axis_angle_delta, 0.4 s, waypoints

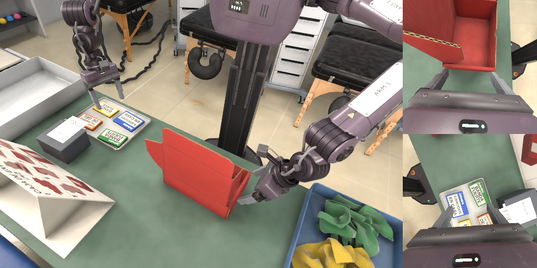R 404 -376 929, 12 26 -96, 93 -37 1, 80. L 498 176 890, -7 -50 -86, -99 14 0, 100. Base. Camera 927 169 1508, -65 -24 -72, -40 91 6

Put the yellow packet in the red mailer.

right position: -1.1 -5.5 0.4; rotation: -0.07 0.06 1.00 14.0
left position: 0.0 0.0 0.0; rotation: -0.92 0.40 -0.03 0.1
base: 0.0 0.0 0.0
